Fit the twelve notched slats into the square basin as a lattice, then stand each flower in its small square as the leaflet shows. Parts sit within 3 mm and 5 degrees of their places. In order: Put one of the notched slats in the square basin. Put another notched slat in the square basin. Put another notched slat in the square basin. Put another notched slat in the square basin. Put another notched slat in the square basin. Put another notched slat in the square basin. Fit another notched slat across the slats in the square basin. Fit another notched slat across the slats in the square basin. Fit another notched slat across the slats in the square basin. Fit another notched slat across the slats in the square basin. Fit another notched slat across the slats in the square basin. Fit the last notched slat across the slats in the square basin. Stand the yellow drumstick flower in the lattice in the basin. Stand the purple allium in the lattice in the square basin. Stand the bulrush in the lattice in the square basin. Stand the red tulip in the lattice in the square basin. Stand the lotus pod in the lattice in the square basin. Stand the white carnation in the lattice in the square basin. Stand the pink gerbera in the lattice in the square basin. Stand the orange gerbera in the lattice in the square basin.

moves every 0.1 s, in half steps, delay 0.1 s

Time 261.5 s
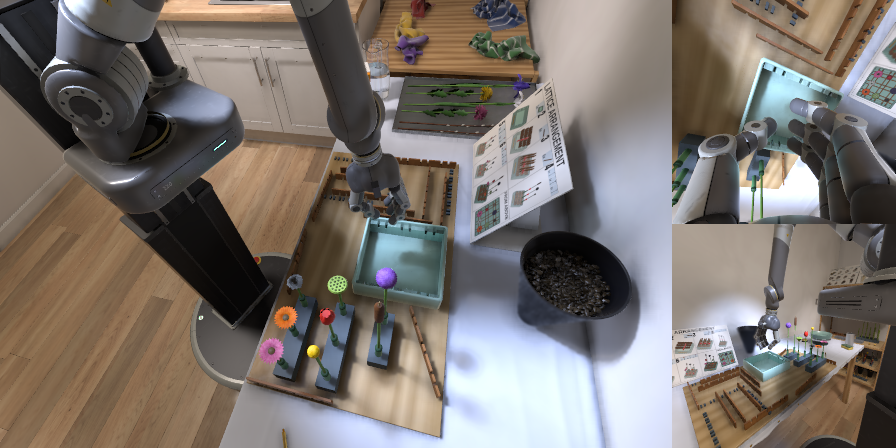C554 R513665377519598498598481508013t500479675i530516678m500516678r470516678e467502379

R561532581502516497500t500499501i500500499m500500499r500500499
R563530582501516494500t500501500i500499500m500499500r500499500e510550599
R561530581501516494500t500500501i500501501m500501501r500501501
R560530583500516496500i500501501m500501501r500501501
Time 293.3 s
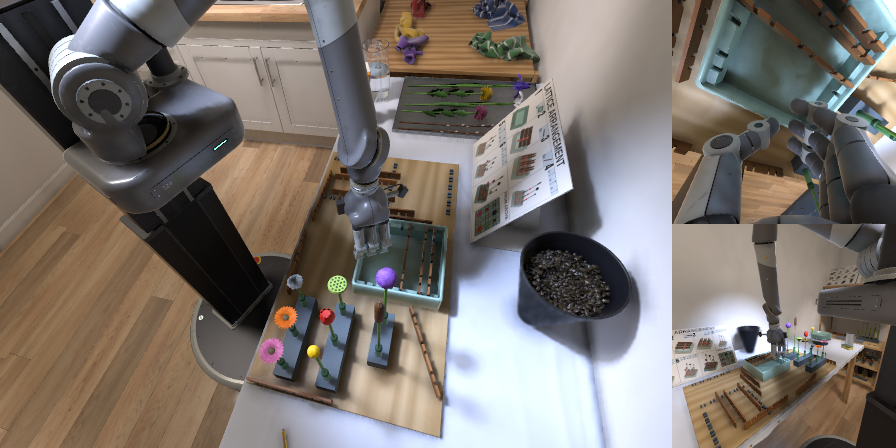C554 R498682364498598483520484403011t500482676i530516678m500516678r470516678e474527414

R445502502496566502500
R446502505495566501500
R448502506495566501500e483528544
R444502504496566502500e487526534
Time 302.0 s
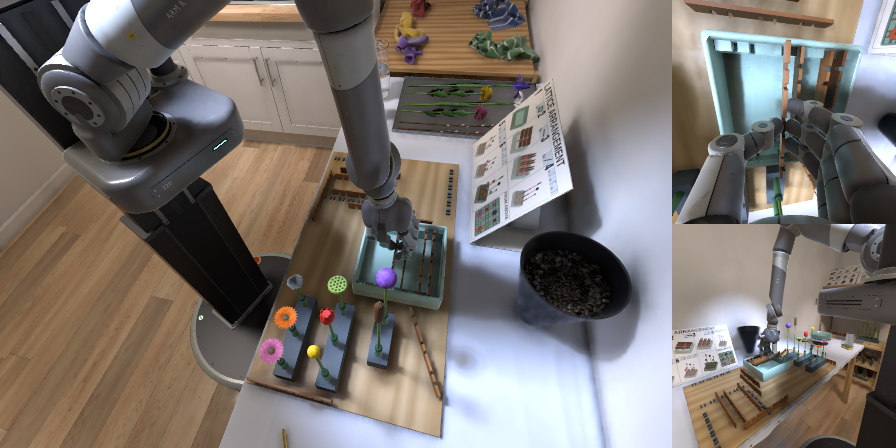C554 R518684363520598496595480475000t500487675i530511678m500511678r470511678e480521365

R500520500
R501522498t500508497i500495498
R503520499
R502518501
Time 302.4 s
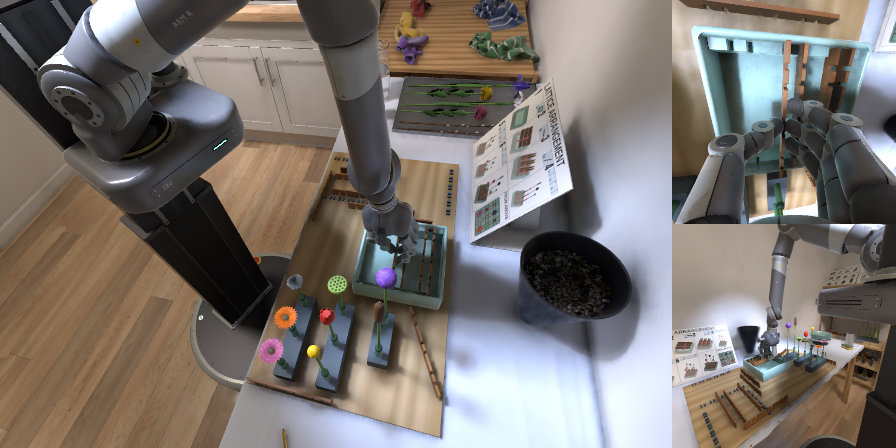C554 R518689363519598496595480475000t500487675i530511678m500511678r470511678e482524364

R500512500
hold
hold
R500500500
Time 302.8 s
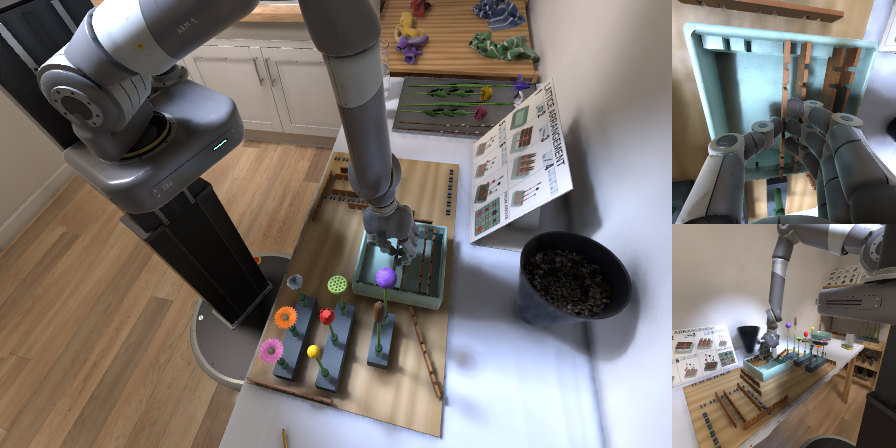C554 R519691363519598496595480475000t500487676i530511678m500511678r470511678e483527363

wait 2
Rt500506498i500496499m500496499r500496499
Rt500502500i500499500m500499500r500499500
Rt500499500i500501500m500501500r500501500
Rt500498500i500502500m500502500r500502500
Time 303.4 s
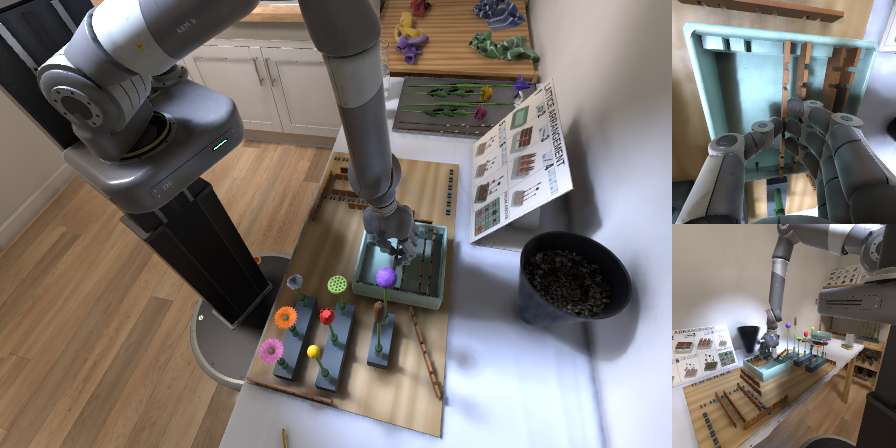C554 R519691363519598496595480475001t500487676i530511678m500511678r470512678e483527363

Rt500497500i500504500m500503500r500504500
Rt500497500m500504500
hold
R500500500i500502500r500503500
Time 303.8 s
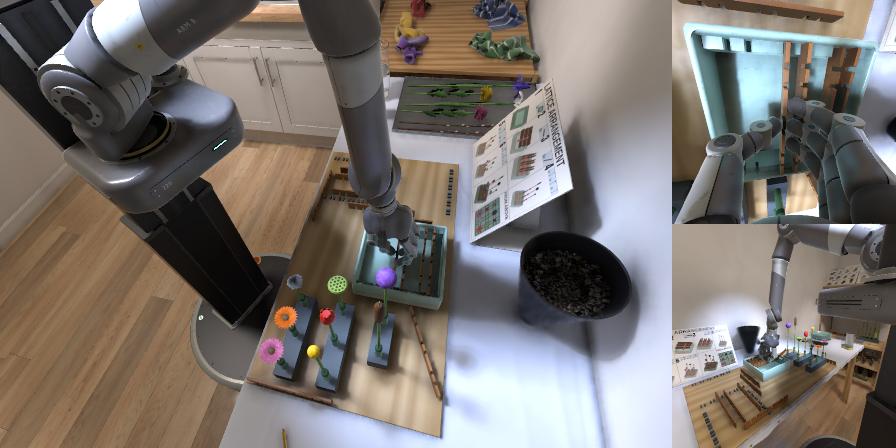C554 R519691363519598496595480475006t500484676i530514678m500514678r470514678e483527363

Rm500502500
Ri500502500
R500498500t500499499m500502500
R500486500i500502500r500502500
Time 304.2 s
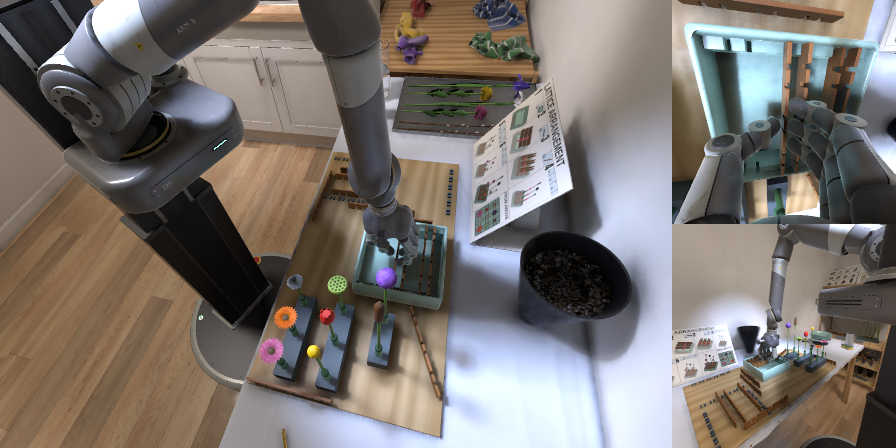C554 R518691363519598496595480475009t500483676i530515678m500515678r470515677e483527363

R501470498500502500500i500501500r500502500
R510454492500512500500t500499500r500500501
R516450484500524500500
R530462474502542501500
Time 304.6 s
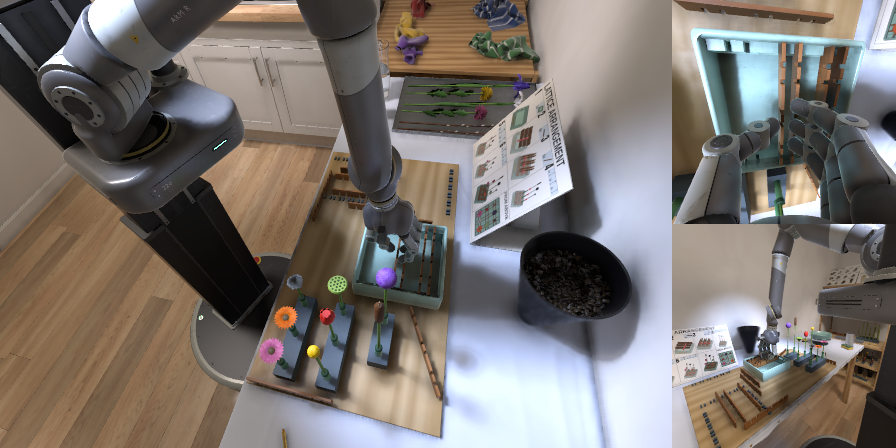C554 R519685362519598495594480471011t500482675i530516678m500517678r470517678e481521366

R542478465503558502500
R545486460503564502500
R546488458503566499500
R540490456501566498500
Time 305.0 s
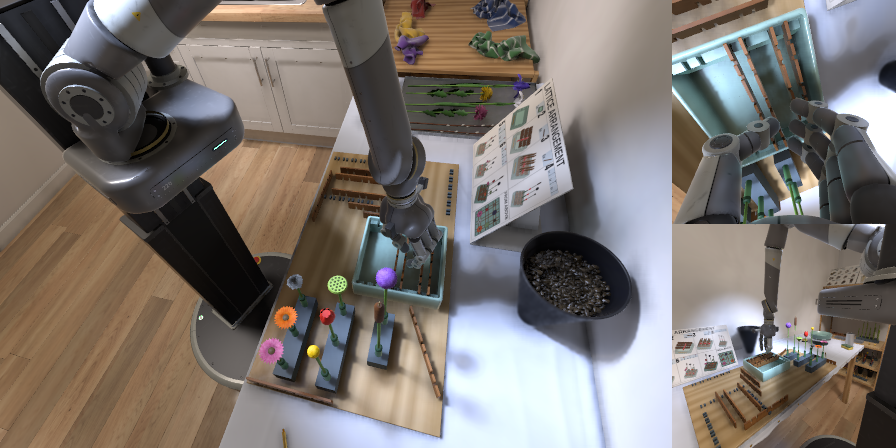C554 R527679354515598491575482436011t500482675i530516678m500517678r470517678e481522384

R534492455503566499500
R528494454503566499500
R522498452502564501500
R515500451502564501500
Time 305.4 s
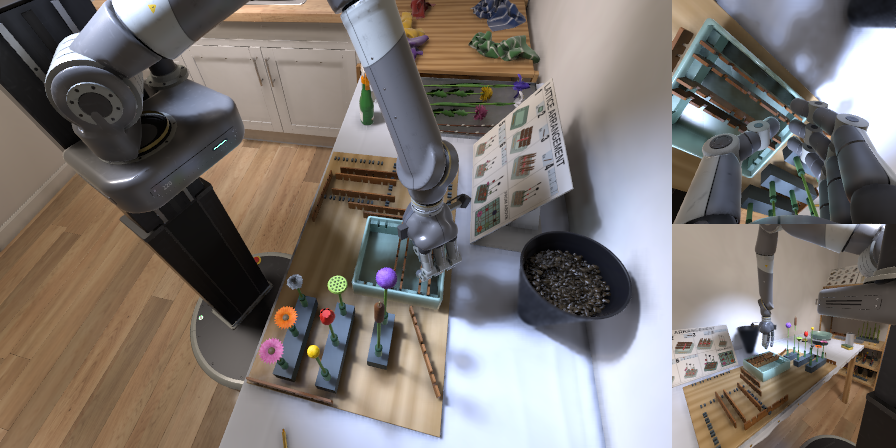C554 R535677344510599487533484407011t500482675i530516678m500517678r470517678e483532398

R511502451503566499500
R509502450503566499500
R508502449503566499500
R503504448503564499500
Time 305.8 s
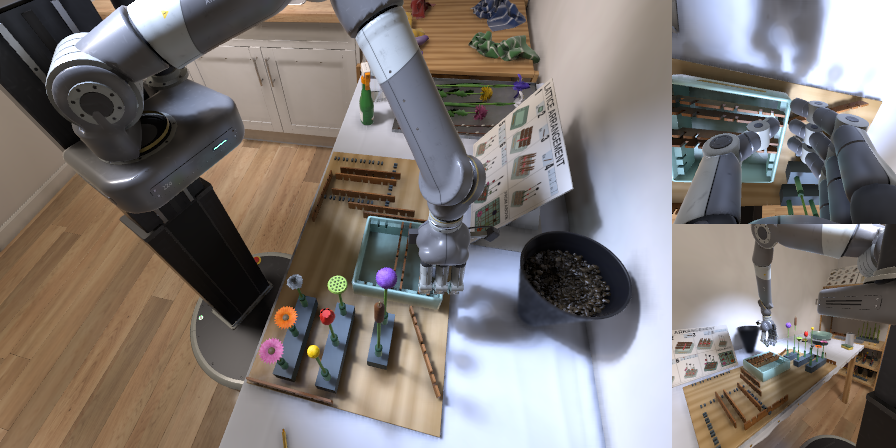C554 R538677334502599486484487402011t500482675i530516678m500517678r470517678e487544399

R496506449503564499500e516546477
R490510447503566499500e514546476
R486512445503566499500
R480512444503564499500
